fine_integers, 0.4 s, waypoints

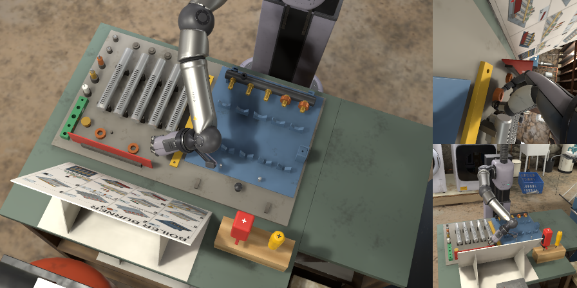R 582 -235 25, -45 -42 -79, 67 -74 0, 13, tips 13 21 104, 13 58 106, 5 37 57, -9 34 51. Base. Camera 1071 61 1344, -37 -11 -92, -33 94 3
58239,-23532,2513,25789,10007,-8852,1338,1306,2130,10419,1256,5793,10565,547,3663,5720,-869,3370,5111,0,0,0

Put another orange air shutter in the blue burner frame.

58239,-23532,7513,25793,9997,-8848,107,1390,3629,10039,1474,4236,10155,547,3663,5420,-870,3495,4806,14,21,4
